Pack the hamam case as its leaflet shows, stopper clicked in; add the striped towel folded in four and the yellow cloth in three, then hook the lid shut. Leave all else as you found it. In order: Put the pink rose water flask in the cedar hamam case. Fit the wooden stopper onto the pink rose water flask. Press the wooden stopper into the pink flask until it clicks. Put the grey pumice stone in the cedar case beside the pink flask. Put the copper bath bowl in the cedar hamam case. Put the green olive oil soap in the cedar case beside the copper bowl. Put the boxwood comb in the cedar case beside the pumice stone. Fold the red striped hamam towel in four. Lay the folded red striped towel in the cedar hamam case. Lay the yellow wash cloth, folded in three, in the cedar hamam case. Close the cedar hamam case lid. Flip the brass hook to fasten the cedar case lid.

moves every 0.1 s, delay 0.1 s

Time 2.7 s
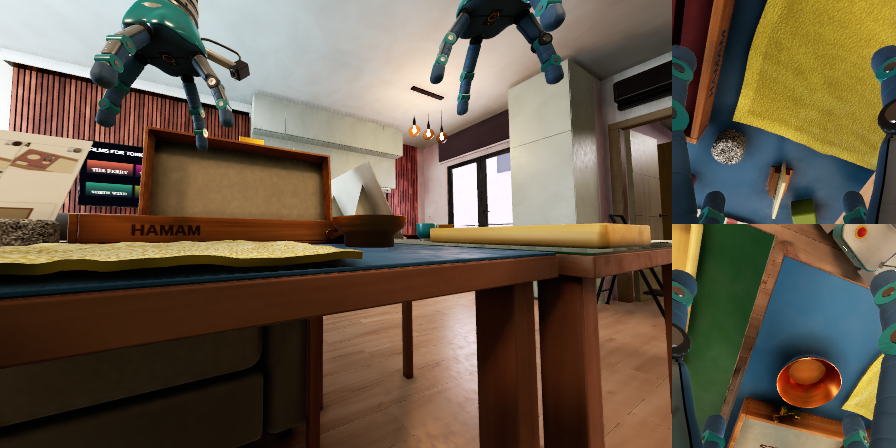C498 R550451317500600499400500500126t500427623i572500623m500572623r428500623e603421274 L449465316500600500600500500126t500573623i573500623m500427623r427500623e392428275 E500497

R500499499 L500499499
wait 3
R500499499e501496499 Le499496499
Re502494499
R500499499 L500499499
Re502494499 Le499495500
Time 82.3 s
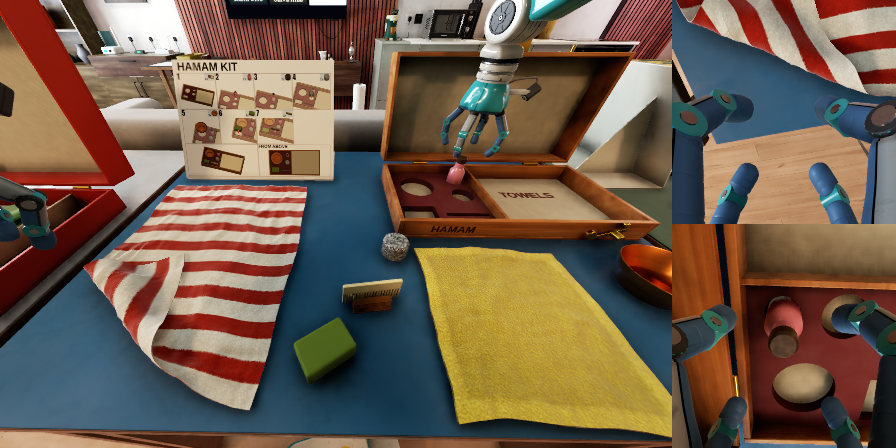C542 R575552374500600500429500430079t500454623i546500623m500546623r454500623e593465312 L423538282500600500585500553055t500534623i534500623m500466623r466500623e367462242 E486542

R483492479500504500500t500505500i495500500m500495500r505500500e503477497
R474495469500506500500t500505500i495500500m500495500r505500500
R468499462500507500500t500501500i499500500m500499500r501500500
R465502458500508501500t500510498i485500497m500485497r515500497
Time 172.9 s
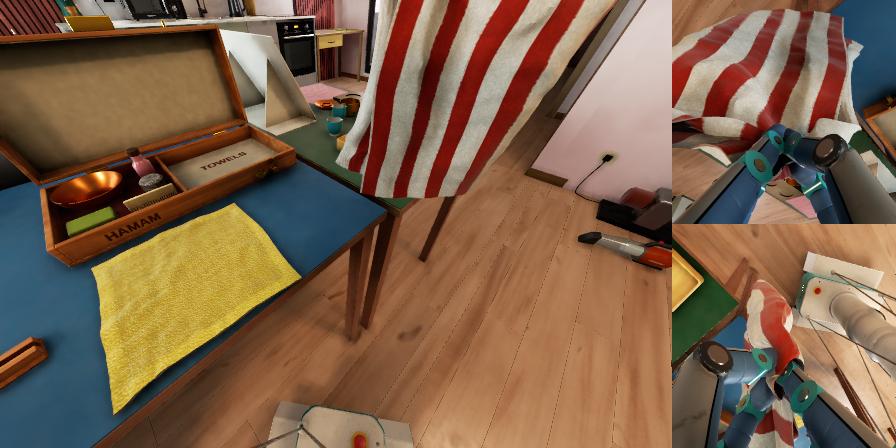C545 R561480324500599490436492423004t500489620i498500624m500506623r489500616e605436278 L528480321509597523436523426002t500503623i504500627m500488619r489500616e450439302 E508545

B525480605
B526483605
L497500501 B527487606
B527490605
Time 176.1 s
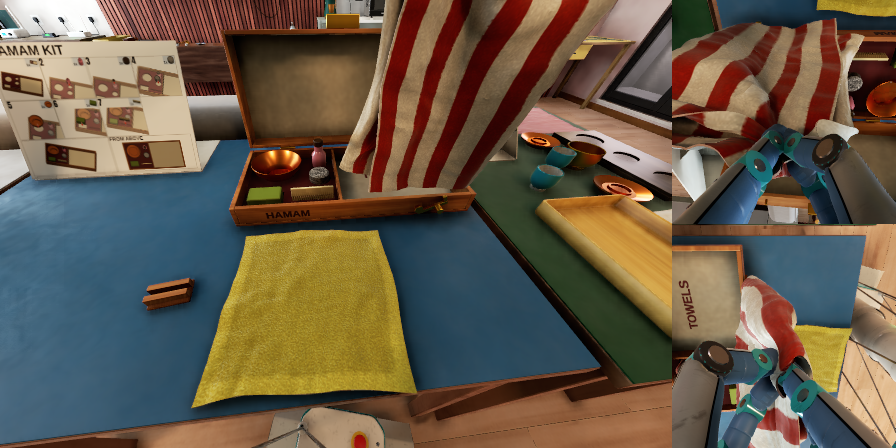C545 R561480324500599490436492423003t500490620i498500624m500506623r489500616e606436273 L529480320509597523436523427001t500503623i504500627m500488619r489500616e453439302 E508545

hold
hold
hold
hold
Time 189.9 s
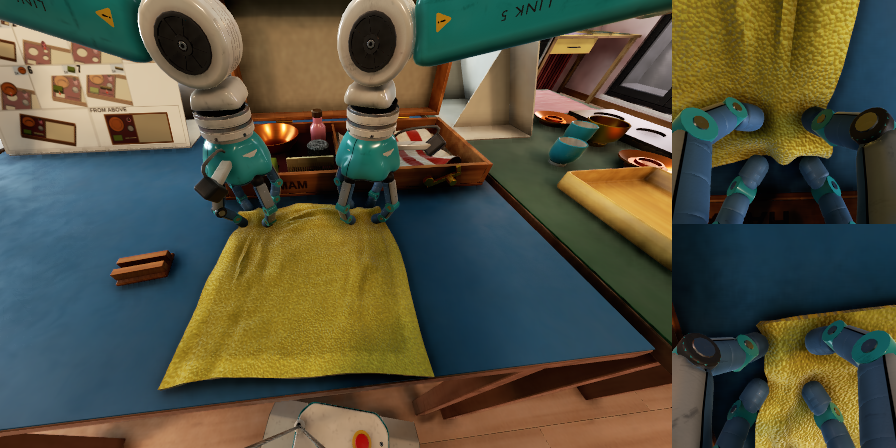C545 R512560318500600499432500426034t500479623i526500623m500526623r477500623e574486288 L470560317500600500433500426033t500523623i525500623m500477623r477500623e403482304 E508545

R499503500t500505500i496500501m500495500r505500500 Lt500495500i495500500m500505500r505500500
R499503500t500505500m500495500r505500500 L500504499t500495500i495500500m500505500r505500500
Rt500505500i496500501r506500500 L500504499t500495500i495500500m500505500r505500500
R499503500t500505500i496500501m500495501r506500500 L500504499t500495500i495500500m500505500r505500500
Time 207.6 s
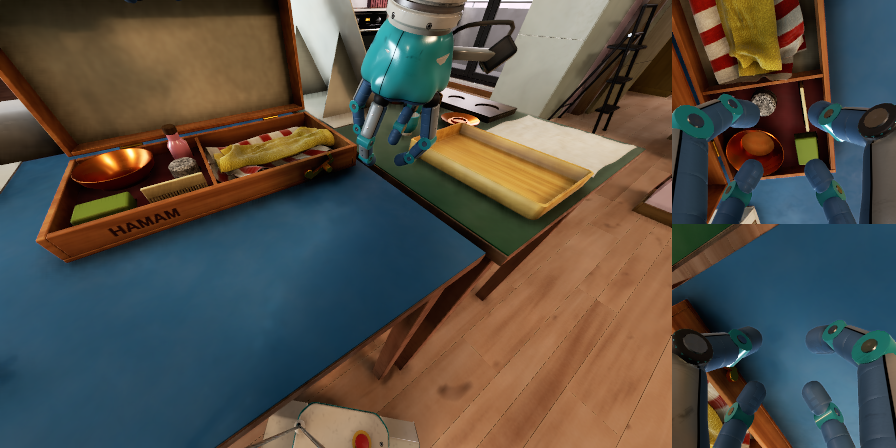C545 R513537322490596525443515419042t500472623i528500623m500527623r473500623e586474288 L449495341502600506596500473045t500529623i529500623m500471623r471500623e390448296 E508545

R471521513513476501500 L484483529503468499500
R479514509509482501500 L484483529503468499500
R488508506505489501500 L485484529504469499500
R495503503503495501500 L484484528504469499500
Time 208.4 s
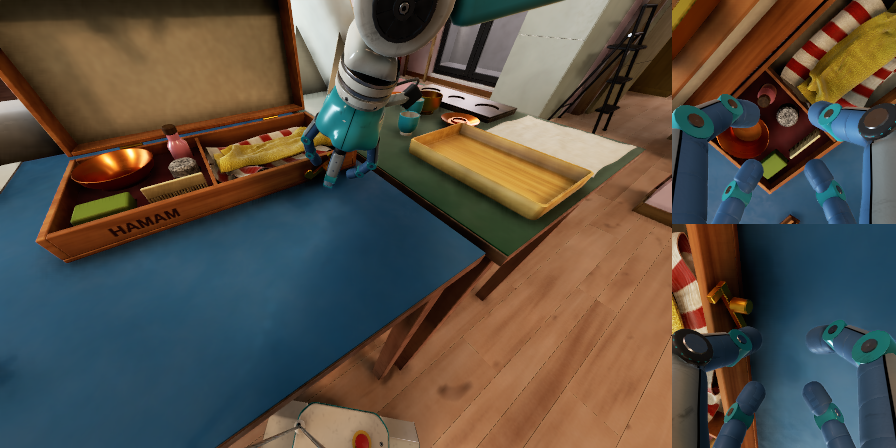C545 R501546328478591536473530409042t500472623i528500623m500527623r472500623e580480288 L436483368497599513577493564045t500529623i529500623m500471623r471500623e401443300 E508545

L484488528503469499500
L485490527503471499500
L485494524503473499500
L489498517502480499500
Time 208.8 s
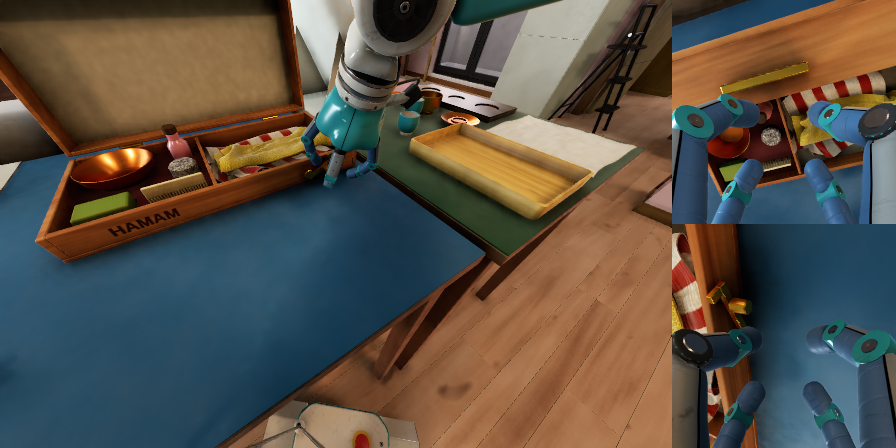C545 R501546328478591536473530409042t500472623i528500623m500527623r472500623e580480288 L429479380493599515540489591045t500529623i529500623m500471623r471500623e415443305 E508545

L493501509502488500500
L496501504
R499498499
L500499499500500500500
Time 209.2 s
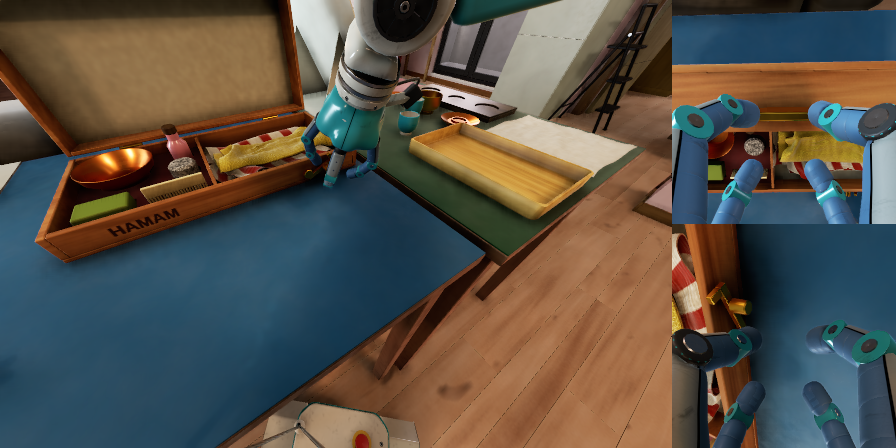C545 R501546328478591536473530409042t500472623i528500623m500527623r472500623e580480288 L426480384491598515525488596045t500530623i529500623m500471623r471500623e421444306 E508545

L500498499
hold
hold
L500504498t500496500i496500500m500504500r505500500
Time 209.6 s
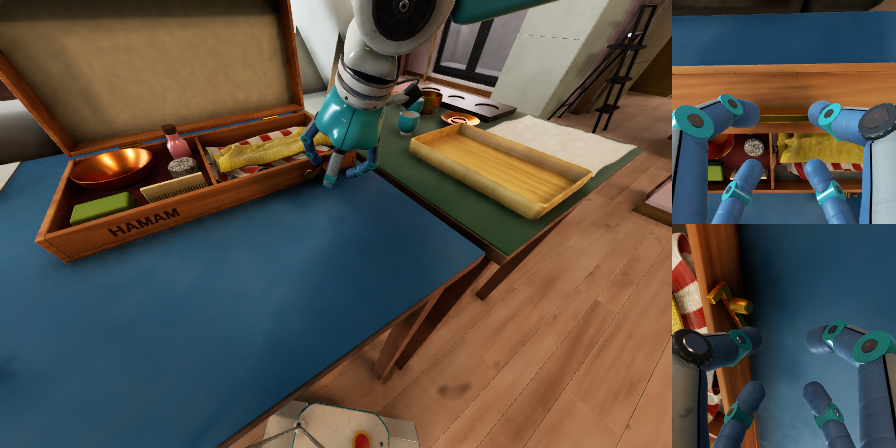C545 R501546328478591536473530409042t500472623i528500623m500527623r472500623e580479288 L426480384491598515525488596045t500529623i529500623m500471623r471500623e421444306 E508545

L500511498t500495500i495500500m500505500
L499517499t500495500i495500500r505500500
L499519500t500495500i495500500m500505500r506500500
L499517500t500495500i495500500m500505500r506500500
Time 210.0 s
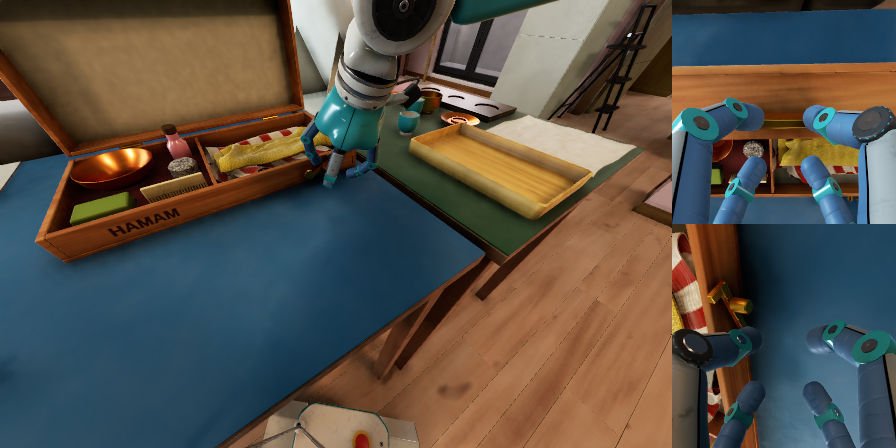C545 R501546328478591536473530409042t500472623i528500623m500527623r472500623e580480288 L426485384491598515525488596036t500524623i525500623m500475623r475500623e416447306 E508545

L499512501t500495500i495500500m500505500r506500500
L499506500t500501500i495500500m500505500r506500500
Lt500502500i495500500m500505500r506500500
Li495500500m500505500r505500500
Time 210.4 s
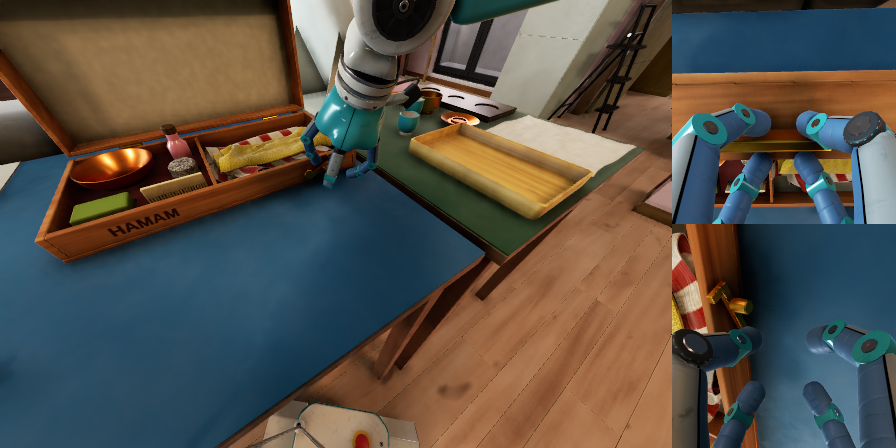C545 R501546328478591536473530409042t500472623i528500623m500527623r472500623e580480288 L426490385491598515525488596027t500521623i519500623m500481623r483500623e416449307 E508545

Li499500500m500505500r505500500
Lm500505500r505500500
Lm500505500r505500500
Lm500505500r505500500
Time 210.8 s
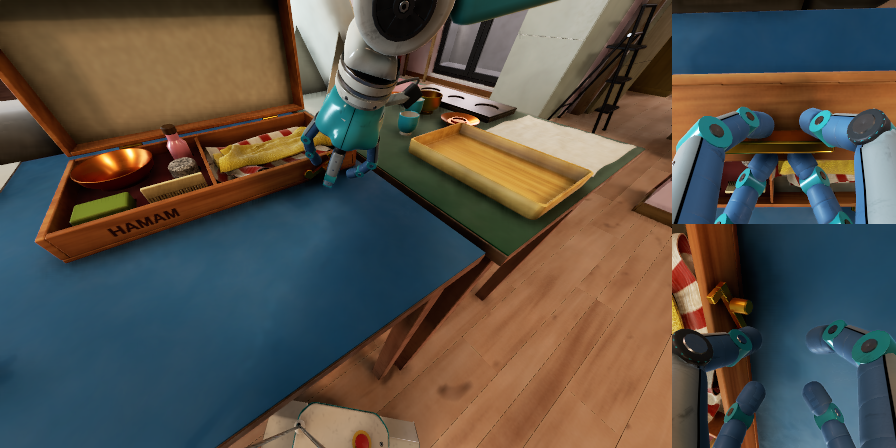C545 R501546328478591536473530409042t500472623i528500623m500527623r472500623e580480288 L426490385491598515525488596023t500523623i518500624m500486623r489500623e416449307 E508545

Lm500505500r506500500
Lm500505500r501500500
Lm500505500r500500499
Lt500499500i497500499m500502499r504500498
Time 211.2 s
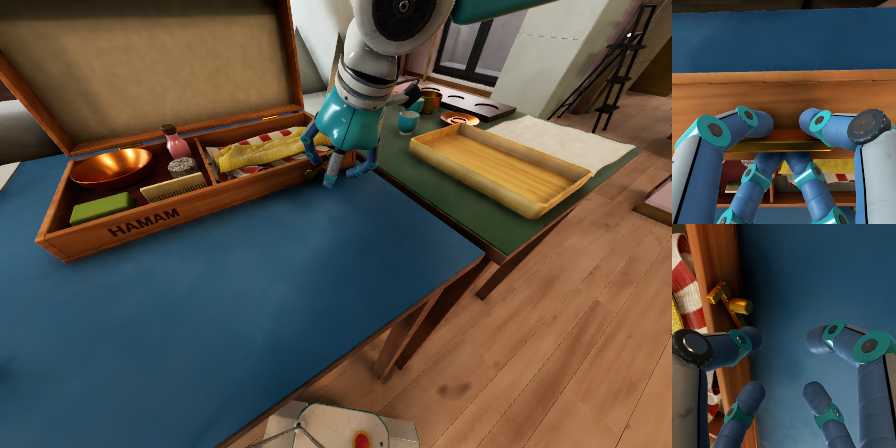C545 R501546328478591536473530409042t500472623i528500623m500527623r472500623e580480288 L426490385491598515525488596018t500522623i519500624m500491624r491500624e415449307 E508545

L502499496501500501500t500491496i486500493m500513492r515500492
L505498491502500501500t500484492i476500486m500522484r525500484
L510497483504500502500t500484492i473500484m500523483r525500482
L515497475507500503500t500487494i476500487m500520486r523500485
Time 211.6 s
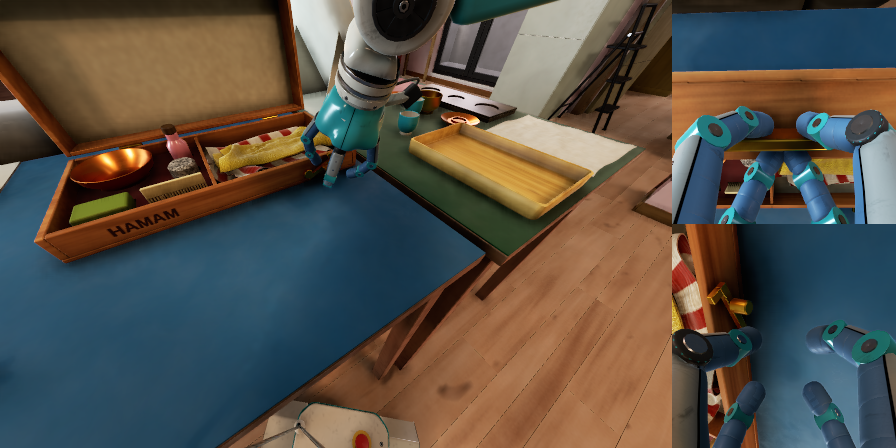C545 R501546328478591536473530409042t500472623i528500623m500527623r472500623e580479288 L427490382490598517525486596013t500519622i518500623m500493623r493500623e408447304 E508545

L518498470508500505500i477500487r523500484
L521502464509500506500t500489495i479500488m500519487r522500485
L524505459510500506500t500488493i476500486m500522484r524500482
L525510457511500506500t500486493i474500485m500524482r527500480
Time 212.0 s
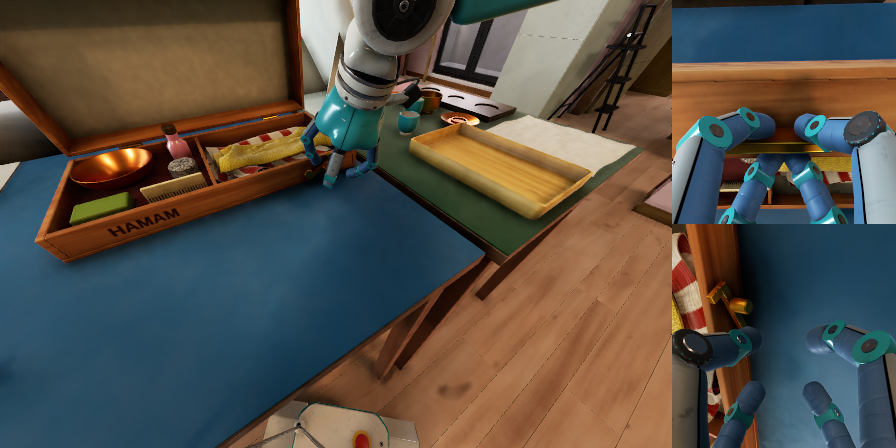C545 R501546328478591536473530409042t500472623i528500623m500527623r472500623e580480288 L435490369482594530527476593011t500518622i517500623m500493622r494500623e396444298 E508545

L524513459511500506500t500485492i472500482m500526479r528500478
L524517459511500506500
L523521461510500507500i473499483
L522525463510500507500i474499484
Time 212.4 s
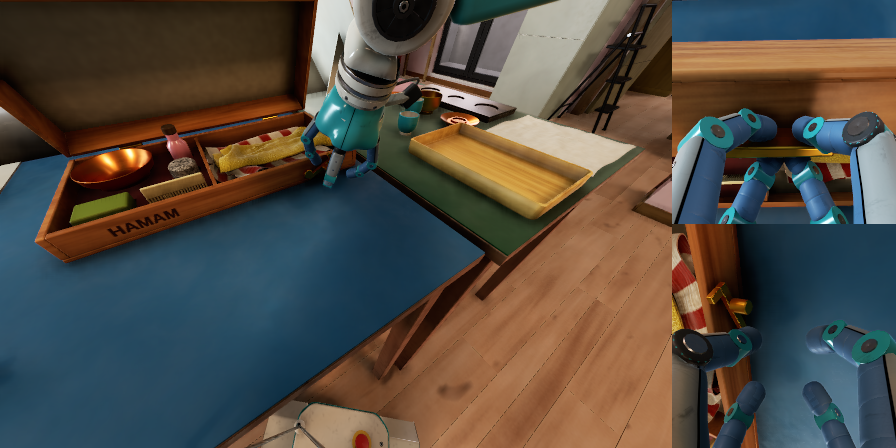C545 R501546328478591536473530409042t500472623i528500623m500527623r472500623e580480288 L446496352474585545529463588009t500516621i515500622m500494622r494500623e395443298 E508545

L520528464511500506500
L519531467511500506500
L517534469510500506500t500488494i474499484r529499477
L516537471510500506500t500489494i474499484r529499477e536520517
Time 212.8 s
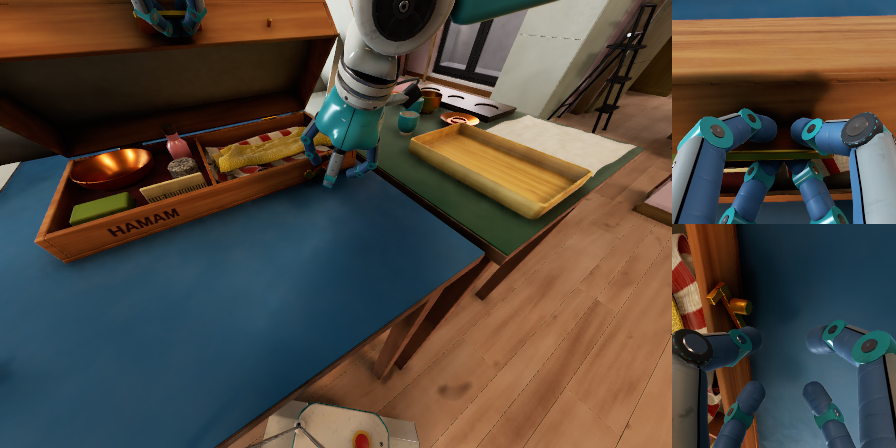C545 R501546328478591536473530409042t500472623i528500623m500527623r472500623e580480288 L454508338465573559534452581008t500515621i516500622m500493622r494500623e405450304 E508545

L513539474510499506500i474498484r529499476e544514515
L512542476510499506500i474498484m500527478r530499476e552511513
L509542480510499505500t500490495i474498485r530498476e558513508
L506538485509500504500t500491495i474497485r530498475e552513504
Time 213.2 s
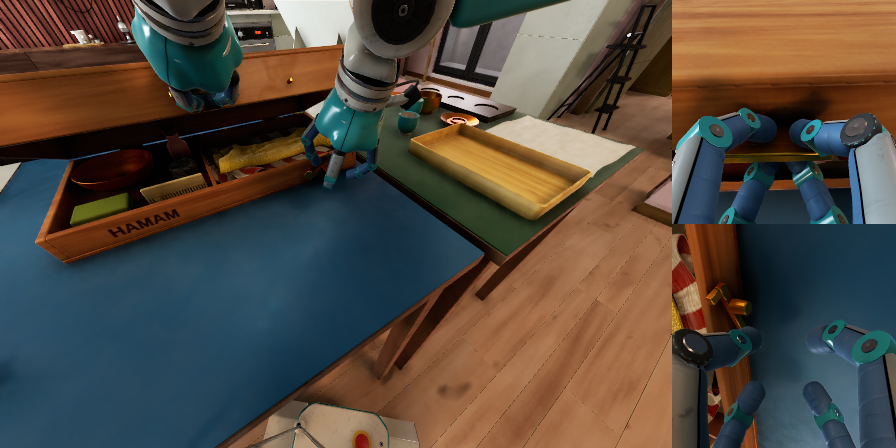C545 R501547328478591536473530409042t500472623i528500623m500527623r472500623e580480288 L461526328458559569540443572008t500514620i516500622m500492623r493500624e428456309 E508545

L503532488507500504500i474497485m500528477r531498474e545512501
L501526492505499503500i474497485r531498474e535513498
L501523494504499501500t500492496i475496486m500529476r531497474e523517498
L501522495504500501500i475496485r531497473e517520498
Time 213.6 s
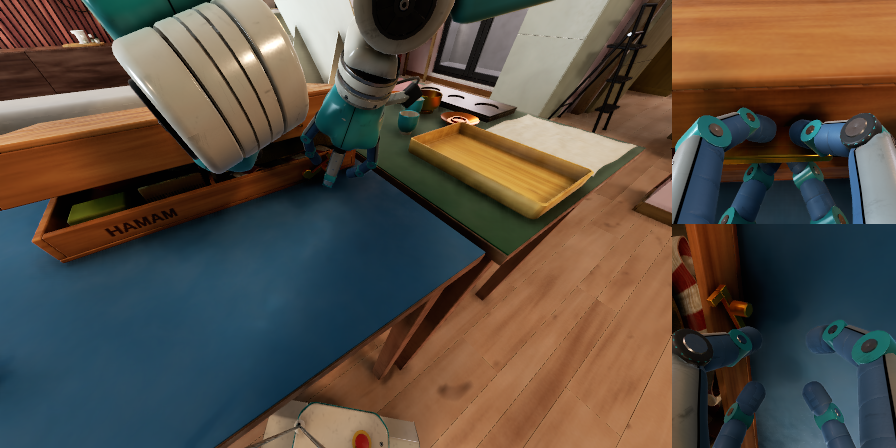C545 R501546328478591536472530409042t500472623i528500623m500527623r472500623e580480288 L463538324454547575544438565009t500514620i516500622m500492624r492500624e444462309 E508545

L501522496504500501500i475496486r532497473e517520497
L500518497503499501500i475495487m500530475r532496473e517514496
L500513497502499500500t500493497i475495487r532496472e514510496
L499507498i475495487m499530474r533496472
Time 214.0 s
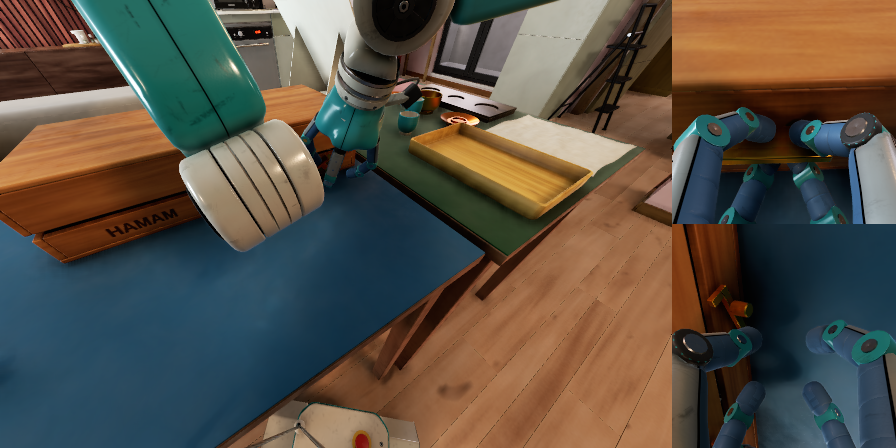C545 R501546328478591536473530409042t500472623i528500623m500527623r472500623e580480288 L463546323453540579547436561009t500514620i516500621m500492624r492500624e453469307 E508545

Li475495487r533496471
Lt500488493i473500484m500528478r530500476
hold
R499499500
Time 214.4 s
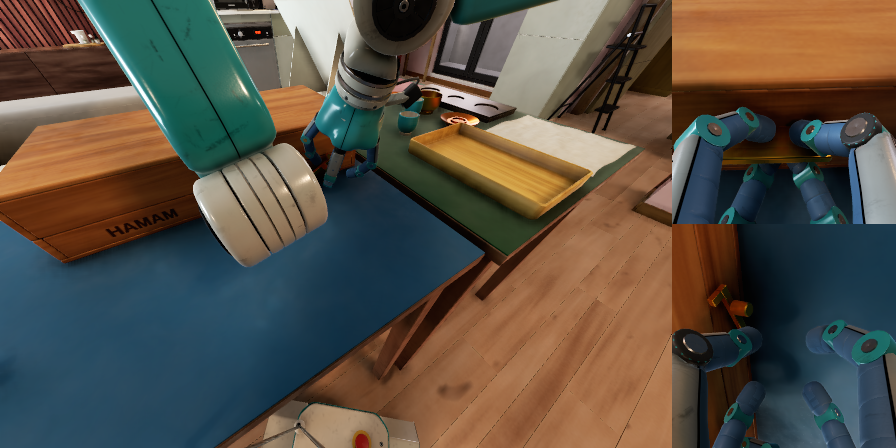C545 R501546328478591536473530409042t500472623i528500623m500527623r472500623e580480288 L463547323453539579547435560009t500514620i516500621m500492624r492500624e453469307 E508545

R499501504
R499502510
R498504517499500499500
R497506521
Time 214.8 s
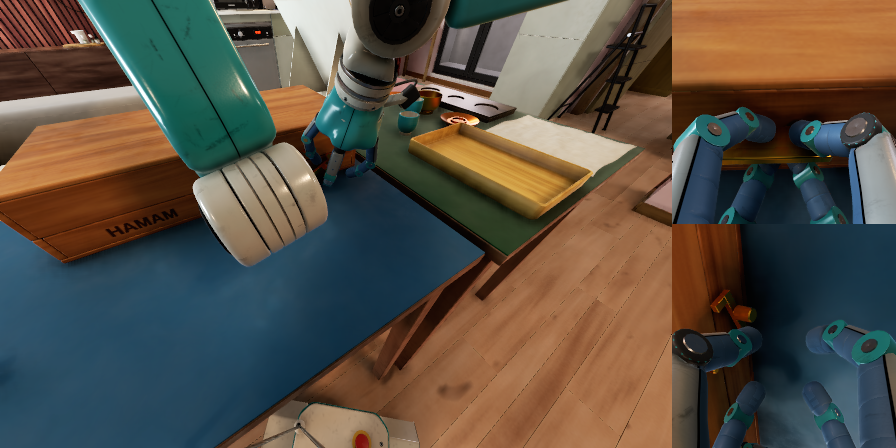C545 R501547332478591536473530409042t500472623i528500623m500527623r472500623e577480289 L463547323452539579547435560009t500514620i516500621m500492624r492500624e453469307 E508545

R498504518
R499502511
R499500505500500499500
hold
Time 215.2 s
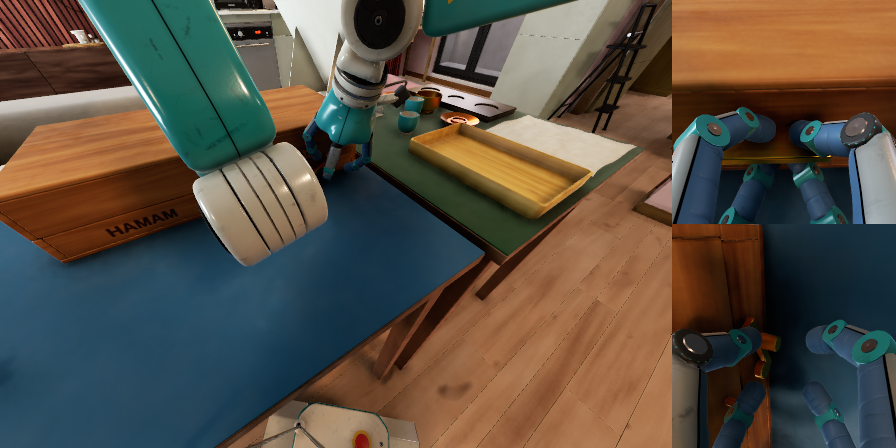C545 R500549338479591535473529408042t500472623i528500623m500527623r472500623e574482289 L463547323452539579547435560009t500514620i516500621m500492624r492500624e453469307 E508545

R499499500500500500500
hold
hold
R499504499499500499500
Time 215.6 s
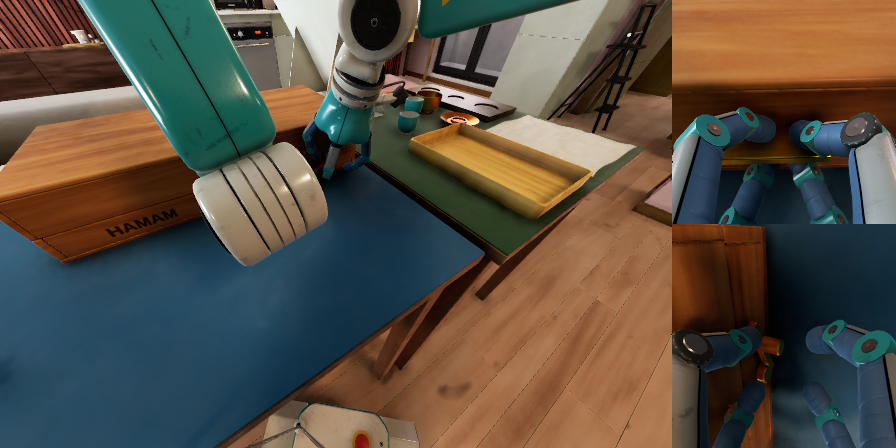C545 R500550339479591535473529408042t500472623i528500623m500527623r472500623e574482289 L463547323452539579547435560009t500514620i516500621m500492624r492500624e453469307 E508545

R499511499498500499500
R499514499498500499500
R499514499498500498500
R498512499r499500500
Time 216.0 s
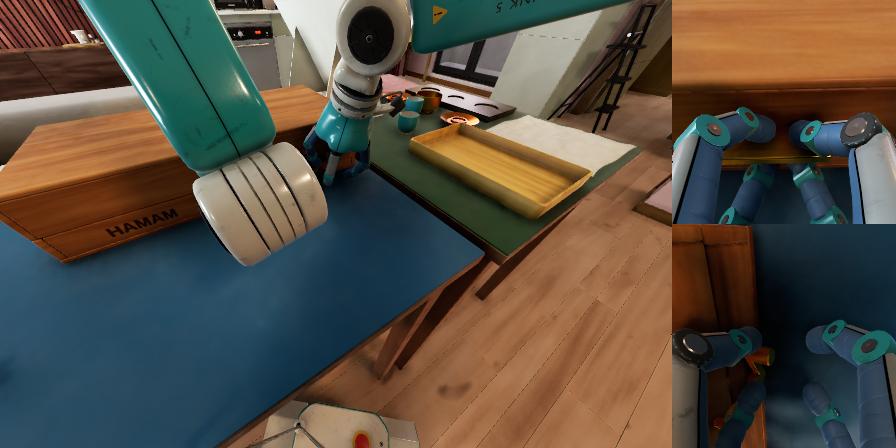C545 R500555339480593532473526407042t500472623i528500623m500527623r473500623e571485288 L463547323452539579547435560009t500514620i516500621m500492624r492500624e453469307 E508545

R499509500499500499500
R500505500
Rr498500500
hold
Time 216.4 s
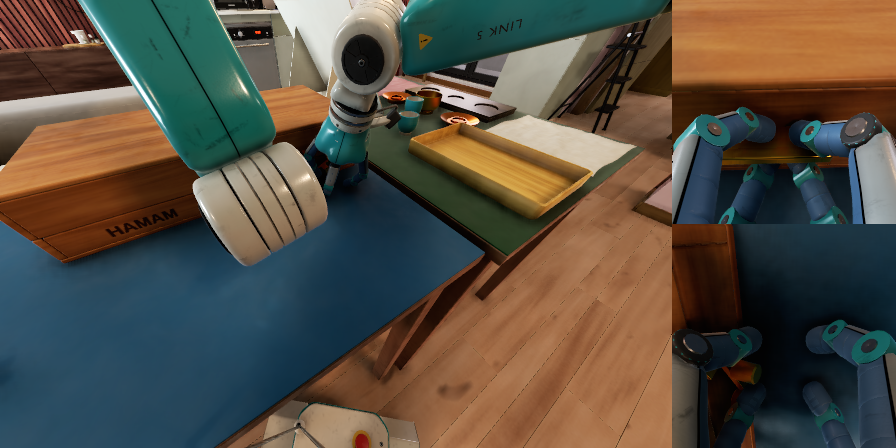C545 R500558339481593531474526407042t500472623i528500623m500527623r473500623e570487288 L463547323452539579547435560009t500514620i516500621m500492624r492500624e453469307 E508545

hold
R498499501t500506500i495500500m500495500r505500500
R498499502
R498499503t500506500i495500500m500495500r505500500
R498500504t500506500i495500500m500495500r505500500
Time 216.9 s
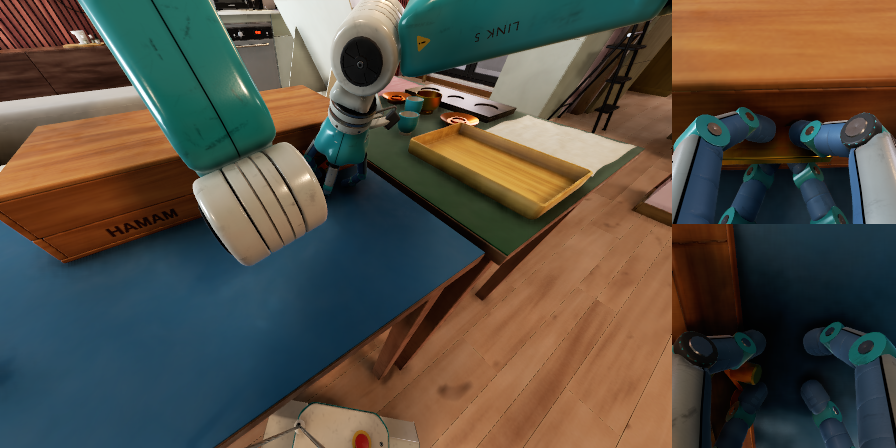C545 R499558339481593531474526407033t500477623i524500623m500524623r476500623e569487288 L463547323453539579547435560009t500514620i516500621m500492624r492500624e453469307 E508545

R498500505t500506500i495500500m500495500r505500500
R498500506t500506500i495500500m500495500r505500500
R498500506t500506500i495500500m500495500r505500500
R496499504t500506500i495500500m500495500r504500501
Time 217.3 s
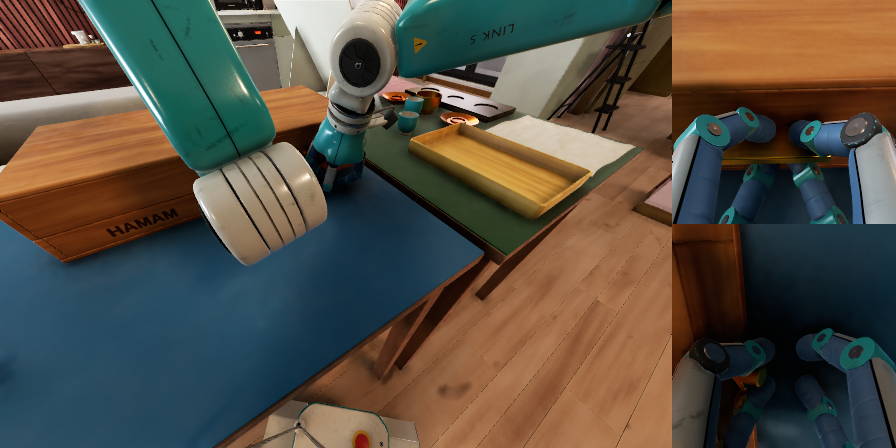C545 R499559340481593531474526407021t500484624i519500623m500518623r484500623e568487287 L463547323452539579547435560009t500514620i516500621m500492624r492500624e453469307 E508545

Rt500506500i494500500m500495500r504500501
R498498501t500506500i494500500m500494500r505500501
Rt500503500i494500500m500494500r506500500
Rt500500499i494500499m500494499r507500499
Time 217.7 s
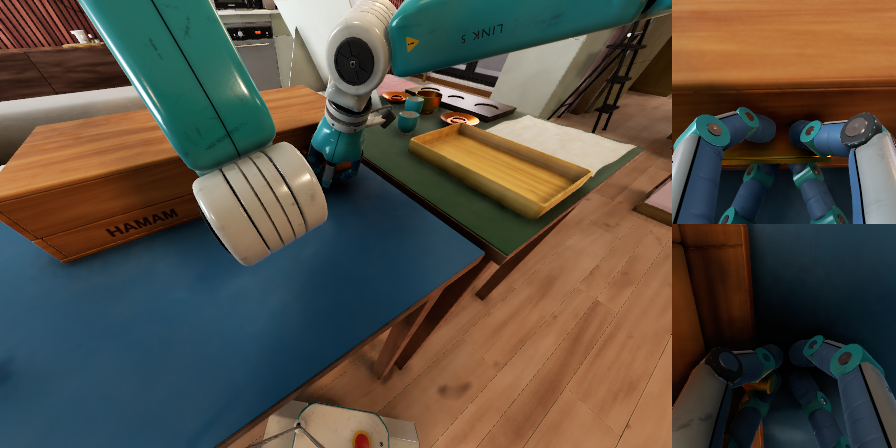C545 R498559341481593531474526407008t500491624i512500624m500513624r489500624e566487287 L463547323452539579547435560009t500514620i516500621m500492624r492500624e453469307 E508545

Ri494500500m500494500r508500499
Ri494500499m500494499
Ri494500500m500494500
Rt500508496i489500493m500489493r515500491
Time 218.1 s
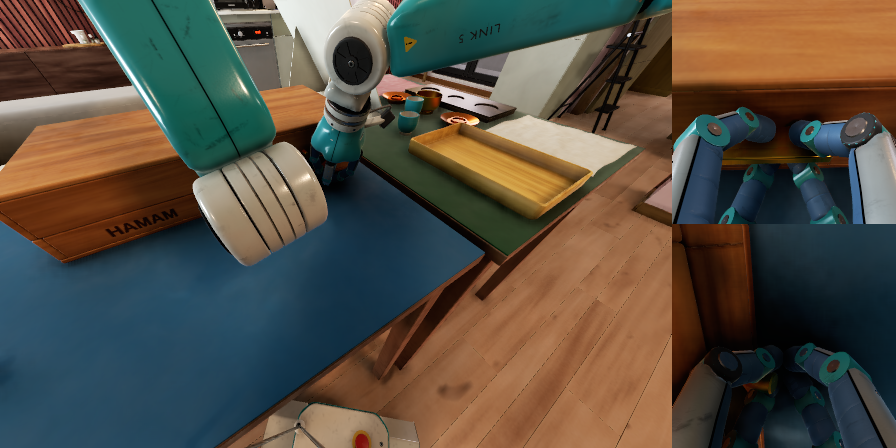C545 R498559341481593531474525407005t500490623i507500624m500508624r492500626e566487287 L463547323452539579547435560009t500514620i516500621m500492624r492500624e453469307 E508545

R500497499t500521487i472500477m500472477r532500474
R499494499t500530475i462500457m500462457r542500454
R497490498t500530472i462500454m500461453r542500449
R496488496501499500500t500529473i462500455m500461454r542500450
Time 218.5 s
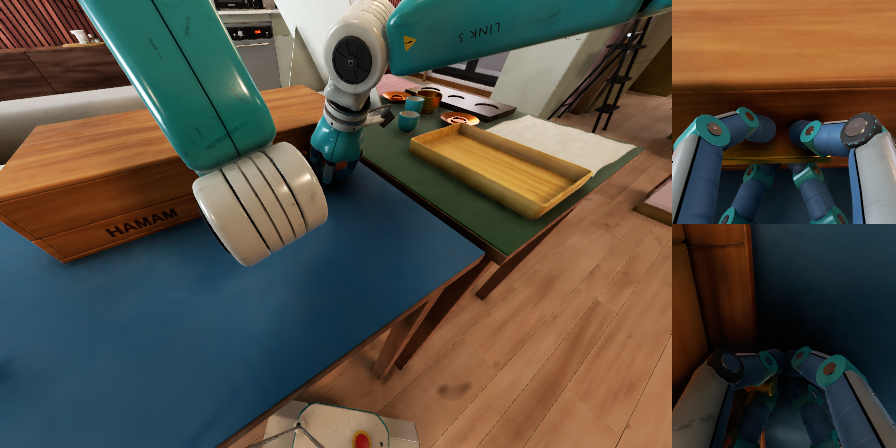C545 R498558341481593531474525407000t500494621i504500622m500505622r495500623e566487287 L463547323452539579547435560009t500514620i516500621m500492624r492500624e453469307 E508545

R496488495502497500500t500528474i462500456m500461455r541500451
R496489496505492500500t500528475e506491502
R497491497509487499500
R498492497512484498500
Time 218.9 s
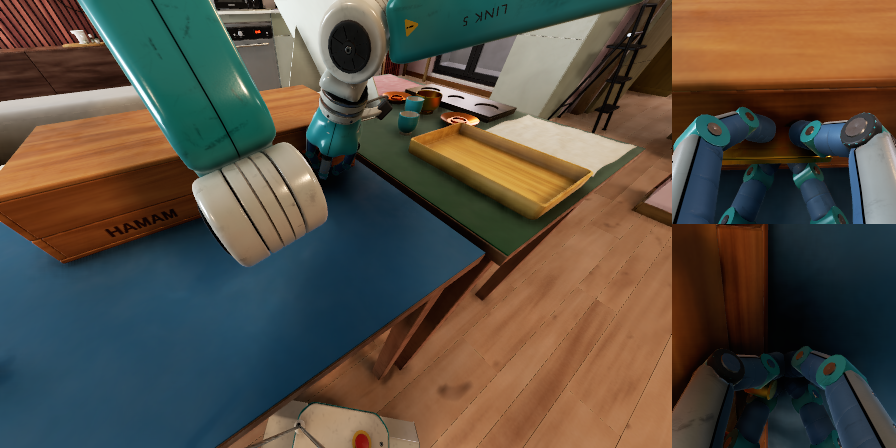C545 R496555340479592534482530407000t500495621i504500622m500505622r495500623e568484288 L463547323452539579547435560009t500514620i516500621m500491624r492500624e453469307 E508545

R499492497513484498500
R498493496513484498500
R496492496512486498500
R494492495508490499500
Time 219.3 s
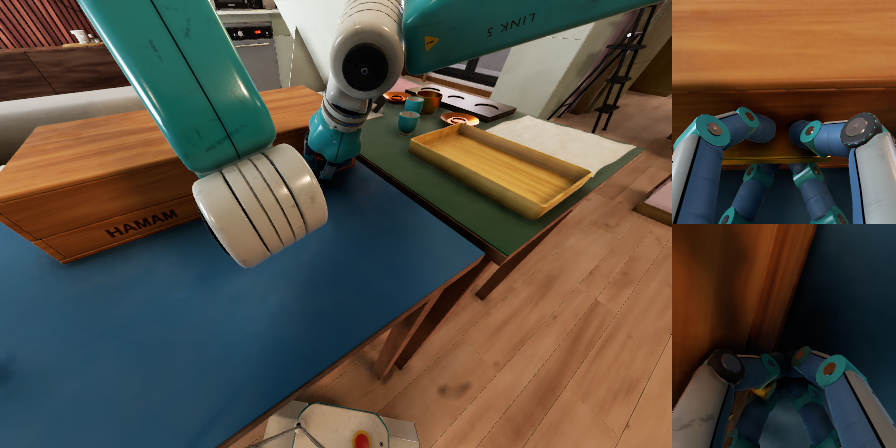C545 R495554340474586545504547412000t500495621i504500622m500505622r495500623e571483288 L463547323452539579547435560009t500514620i516500621m500492624r492500624e453469307 E508545

R492493493505494500500
R490494492
R490495492
hold
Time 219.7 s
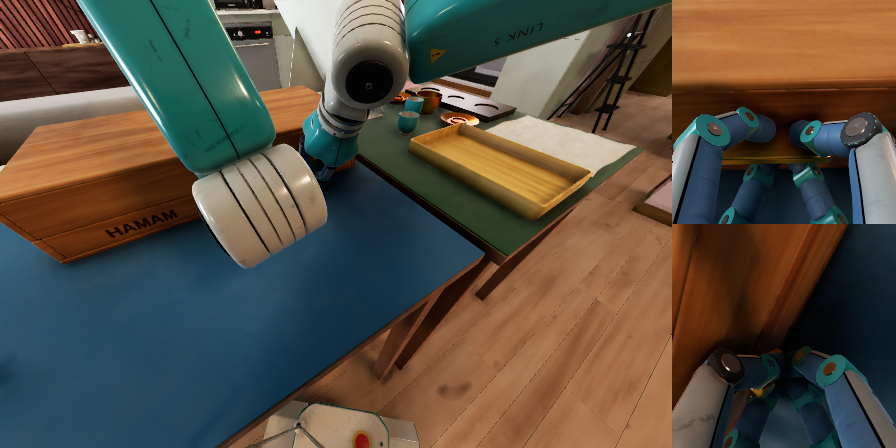C545 R493553339472583548510552415000t500495621i504500622m500505622r495500623e571483288 L463547322452539579547435560009t500514620i516500621m500491624r492500624e453469307 E508545

Lt500489494m500528477r531500475
R493495495
hold
Rt500527476i463500457m500462456r541500452 Lt500492496i479500490m500523484r524500483
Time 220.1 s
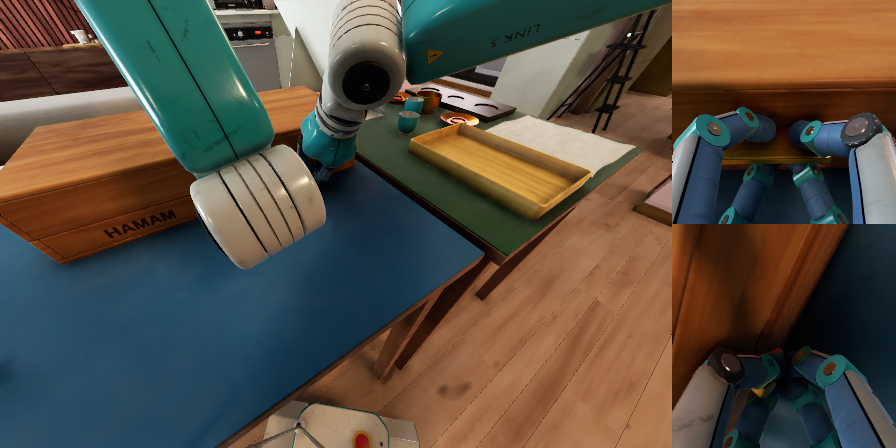C545 R493553338472583548510552415000t500495621i504500622m500505622r495500623e571483288 L463547322452539579547435560009t500514619i516500621m500492624r492500624e453469307 E508545

R496495496t500518485i472500472m500471472r531500469 L500501501t500497498i492500497m500508495r509500495
R499495496t500497497i498500493m500497493r505500491 L500500501t500501500i501500500m500499500r499500500
R504496495t500481502i519500501m500519500r481500499 Lt500502500i502500500m500498500r498500500
R508495493t500480503i521500503m500521502r479500501 Lt500504501i504500501m500497500r497500500
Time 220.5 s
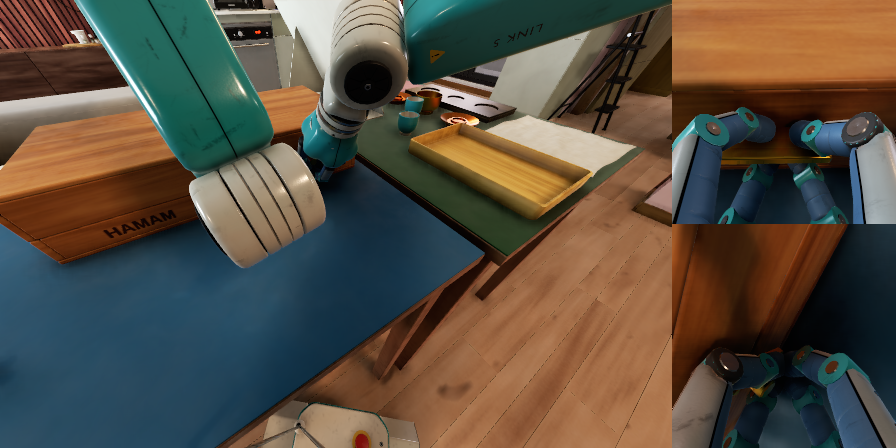C545 R494553338472583548510552415002t500492620i506500620m500507620r493500622e573483288 L463547322453540579546435561011t500515619i517500621m500490624r490500625e453469307 E508545

R510493487498503501500t500483503r481500502e514495500 Lt500505500i504500500m500496499r496500499
R509491481496507502500t500493501r488500501e513494500 L501499500500500500500t500514503i512500502m500483499r483500498
R504486479493513504500r496500500e509495500 L502498498t500514503i515500502r483500498
R499481479490517506500i502500500e505496500 L503496495i516500502m500488499r488500499
